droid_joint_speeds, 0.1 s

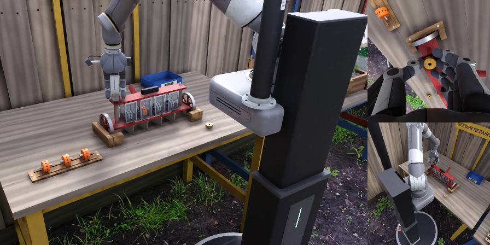R joints -60 46 -32 98 18 53 20, 523 338 183, 1 0 -100, 93 -36 0, 25, tips 0 -22 176, 30 17 177, 0 26 179, -30 17 176. Torso joints 899. Base. Camera -634 756 719, 74 -48 -47, -52 -85 4

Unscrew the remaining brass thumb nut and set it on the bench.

[0.40, -0.15, 0.57, 0.01, -0.53, -0.18, -1.64, 0.93, 0.000, 0.000, 0.000, 0.000, 0.000, 0.000, 0.000, 0.000, 0.000, 0.000, 0.000, 0.000, 0.000, 0.000, 0.000, 0.00]
